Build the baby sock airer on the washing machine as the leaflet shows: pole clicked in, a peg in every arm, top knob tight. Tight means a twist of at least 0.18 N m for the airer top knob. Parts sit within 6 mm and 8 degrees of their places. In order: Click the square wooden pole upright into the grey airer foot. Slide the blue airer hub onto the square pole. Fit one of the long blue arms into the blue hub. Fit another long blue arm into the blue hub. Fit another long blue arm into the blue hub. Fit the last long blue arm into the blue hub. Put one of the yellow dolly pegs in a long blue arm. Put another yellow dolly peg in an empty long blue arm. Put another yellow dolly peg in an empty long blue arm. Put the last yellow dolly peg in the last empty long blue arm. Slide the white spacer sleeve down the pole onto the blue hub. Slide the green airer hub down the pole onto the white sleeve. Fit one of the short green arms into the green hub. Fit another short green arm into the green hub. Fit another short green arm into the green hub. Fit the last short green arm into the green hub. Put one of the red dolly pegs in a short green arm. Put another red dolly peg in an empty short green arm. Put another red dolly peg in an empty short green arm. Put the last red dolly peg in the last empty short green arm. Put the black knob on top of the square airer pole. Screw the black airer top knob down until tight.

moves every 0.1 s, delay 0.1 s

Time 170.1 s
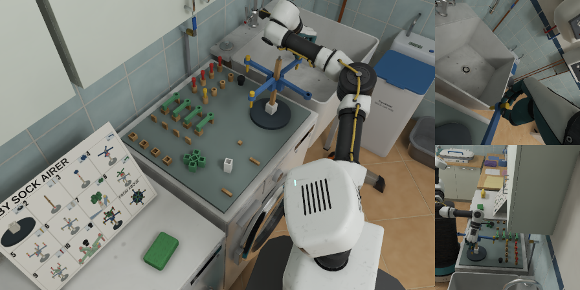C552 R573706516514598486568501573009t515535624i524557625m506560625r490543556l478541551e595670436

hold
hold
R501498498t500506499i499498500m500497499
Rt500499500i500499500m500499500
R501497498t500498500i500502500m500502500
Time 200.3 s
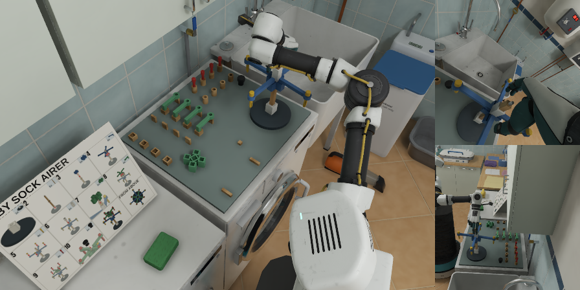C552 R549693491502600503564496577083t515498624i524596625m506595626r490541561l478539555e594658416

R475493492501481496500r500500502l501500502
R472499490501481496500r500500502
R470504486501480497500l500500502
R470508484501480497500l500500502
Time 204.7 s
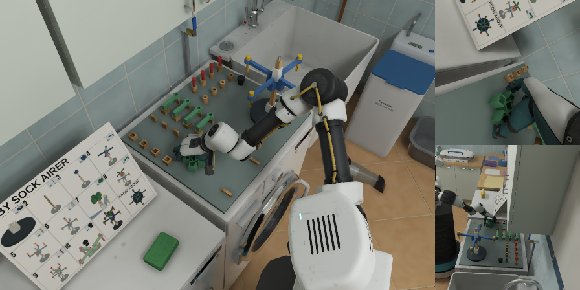C552 R480753432505597525402500521092t515494624i524600625m506600626r490540566l479539559e569660420

Rt500505500i500494500m500496500
hold
Rt500504500i500495500m500496500
Rt500504500i500495500m500495500
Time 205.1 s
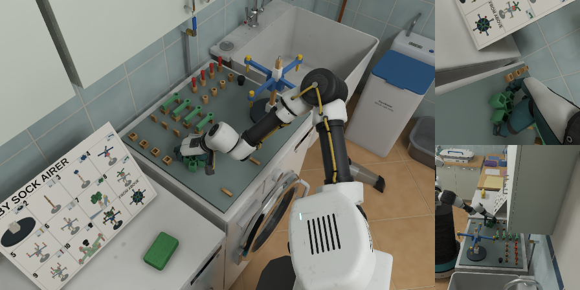C552 R480753432505597525402500521082t515498625i524594625m506597625r490540566l479539559e569660420

Rt500504500i500494500
Rt500504500i500495500m500495500
Rt500504500i500494500m500495500
Rt500499500i500499500m500495500
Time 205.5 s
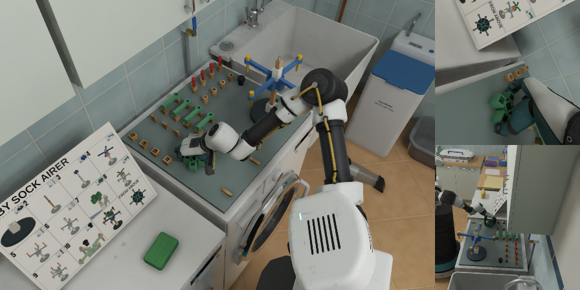C552 R480753432505597525402500521073t515502624i524589625m506591625r490540566l479539559e569660420

Rm500495500
Rt500504500i500498500m500500499
Rt500510500i500495500m500499499r500500498l500500499
Rt500515500i500494500m500497499r500500497l501500497
R500495499i499493500m500495500r500500497
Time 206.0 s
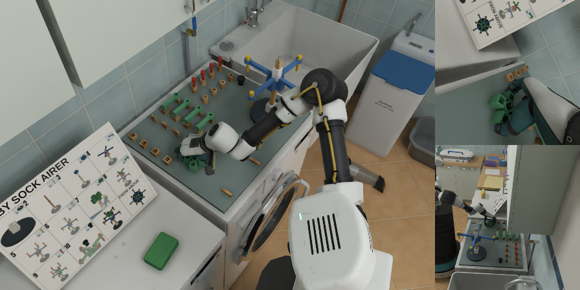C552 R480753432505597525402500521071t515503624i524588625m506589625r490540565l478539559e569660420

R500490498i499492500m500493500r500500497l501501497
R500483498r500500497
R501478498t501513500r500500497l500500498
R501476499r500500497l500500498
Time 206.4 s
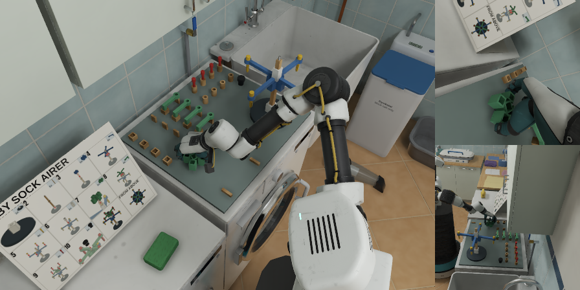C552 R480749432505597525402500521070t515503624i524588625m506588625r490540561l479540555e570659419

R500478499
R500483499r500501497l500501498
hold
hold
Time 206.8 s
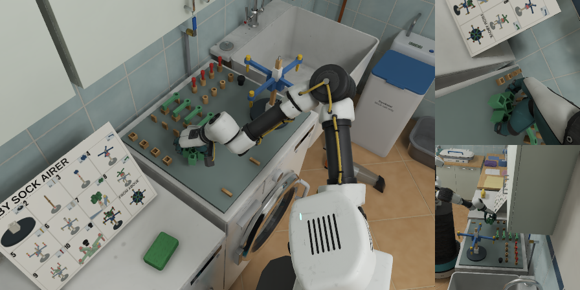C552 R480742432505597525402500521070t515503624i524588625m506588625r490541558l479541553e573655417

Rr499501499l500501499
hold
R501496499501501500500
R504489502501505500500r500501499l500500499
R507480506501509500500
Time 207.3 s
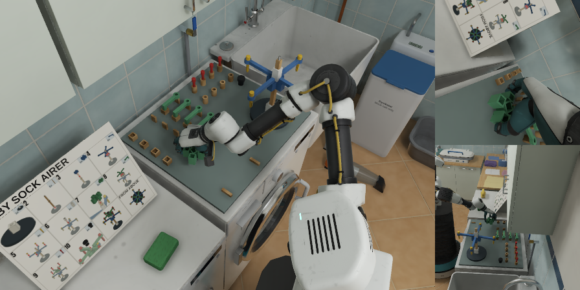C552 R480741433506597525402500522070t515503624i524588625m506588625r490542557l478542551e573654417

R513469514502513501500
R519462520502516500500
R524459525502518500500
R526459528502519500500
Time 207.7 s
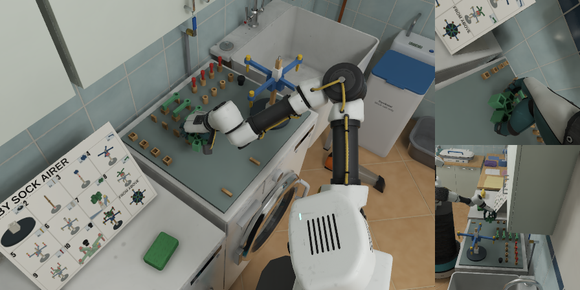C552 R486729439510596525408499540070t515503624i524588625m506588625r490542556l478542551e579652416

R528459530502519499500
R529460529502517499500
R530460529502517499500
R531460529501517499500
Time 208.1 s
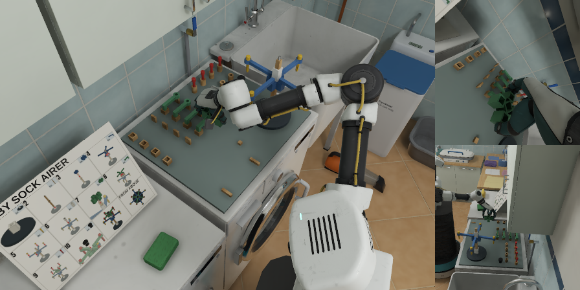C552 R497714452516596524421498561070t515503624i524588625m506588625r490542556l478542551e589653414

R532461528501516499500
R533462528501516499500
R535463528501516499500
R536463527501516500500
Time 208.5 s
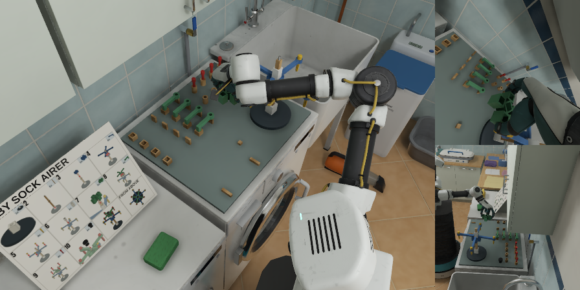C552 R510699463522595521437498577070t515503624i524588625m506588625r490542556l478542551e595653413

R538464525501516500500
R539465525501516500500
R540467525500516500500
R541469525500516500500
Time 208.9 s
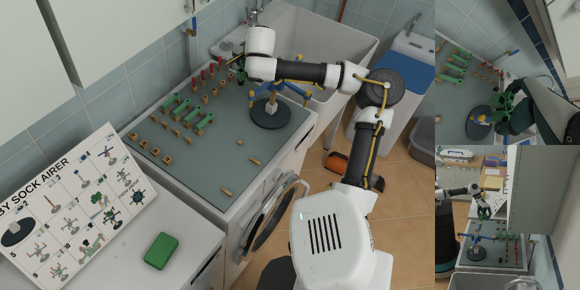C552 R526686474525596516455497589070t515503624i524588625m506588625r490542556l478542551e599653412

R543472525500516501500
R543477526500517501500
R540490526499518501500
R533501524498517501500
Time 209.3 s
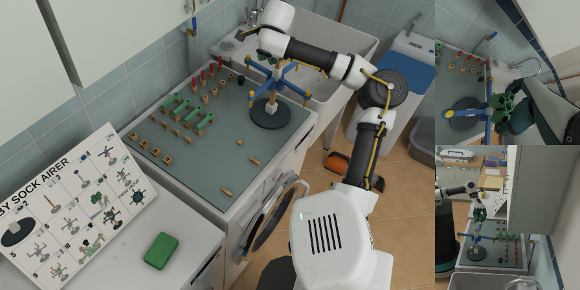C552 R543676485526596509477497597070t515503624i524588625m506588625r490542556l478542551e600653411

R522510518498514501500
R512511511499509501500
R505507504499505501500
R502502500500502500500
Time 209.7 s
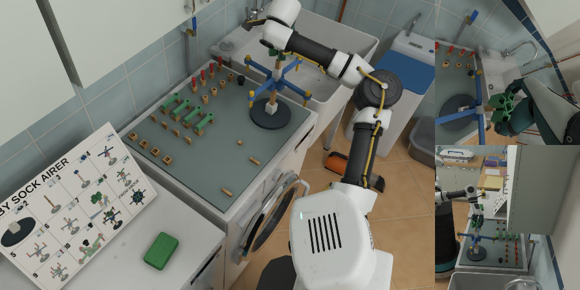C552 R551680492525597501494500600070t515503624i524588625m506588625r490542556l478542551e599656413

hold
hold
hold
R500501498
R499504498
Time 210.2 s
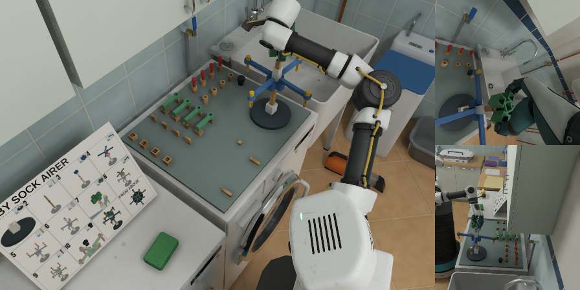C552 R551681492525597501495500600070t515503624i524588625m506588625r490542556l478542551e599657414

R500506498
R500507498500499501500
R500506498
R501505498
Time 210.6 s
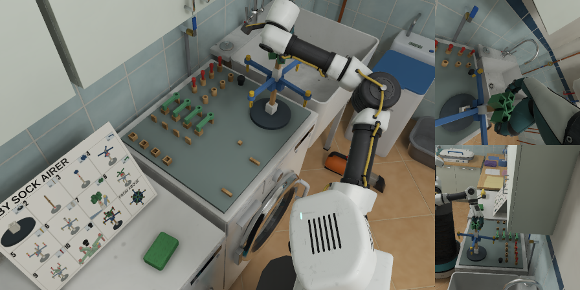C552 R550684492525597501494500600070t515503624i524588625m506588625r490542556l478542551e600660415

R501504498
R501505498
R500505498
R500505498
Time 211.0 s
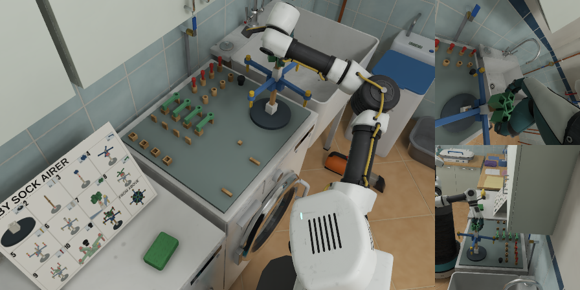C552 R551687492524597501494500600070t515503624i524588625m506588625r490542556l478542551e601664417

hold
hold
hold
hold
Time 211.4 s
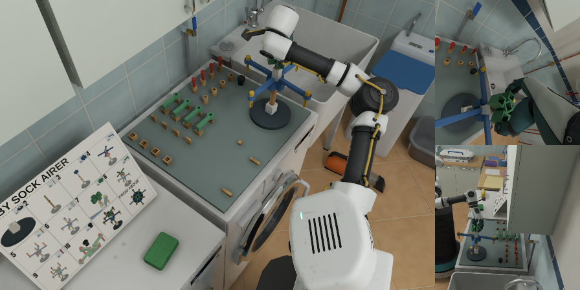C552 R551688492524597501494500600070t515503624i524588625m506588625r490542556l478542551e601666417

hold
R501503498500503500500
R501508498500505501500
R500510499500505501500
R500509499500504501500
